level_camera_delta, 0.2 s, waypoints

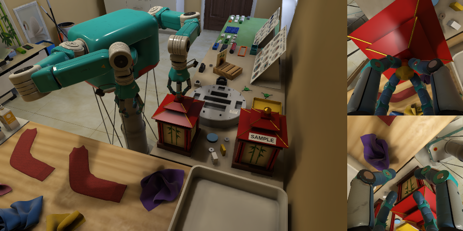R -170 536 639, 0 100 -1, 35 1 94, 42, tips 0 -28 123, 28 0 123, 0 27 123, -27 0 123. L 11 576 796, 0 100 0, 99 0 -11, 22, tips 0 16 123, 17 0 123, 0 -19 123, -18 0 123. Base. Camera 872, -2 66 75, 100 2 0

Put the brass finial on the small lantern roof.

R500500500500500500501t500501499i500500500m500500500r500500500 L499501500500558500485t500481489i477499487m499524487r522499488 B500500500
